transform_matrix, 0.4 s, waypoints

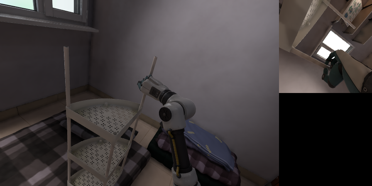R 799 -374 843, 91 -41 -1, 41 90 10, 0, tips 15 36 105, 19 57 108, 6 44 65, -9 41 58, -20 38 54. Base. Head -29 1. Camera 336 -47 1063, 75 -48 -45, -42 -88 24
matrix: 0.029 0.413 0.910 0.799 0.100 0.905 -0.414 -0.374 -0.995 0.103 -0.015 0.843; gripper: 0.000; thumb: 0.015 0.036 0.105; index: 0.019 0.057 0.108; middle: 0.006 0.044 0.065; ring: -0.009 0.041 0.058; little: -0.020 0.038 0.054
base: 0.000 0.000 0.000
head: -0.505 0.011

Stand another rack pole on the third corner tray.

matrix: 0.030 0.414 0.910 0.799 0.099 0.905 -0.415 -0.373 -0.995 0.103 -0.014 0.861; thumb: 0.021 0.052 0.096; index: 0.022 0.041 0.097; little: -0.020 0.038 0.055
head: -0.506 0.013
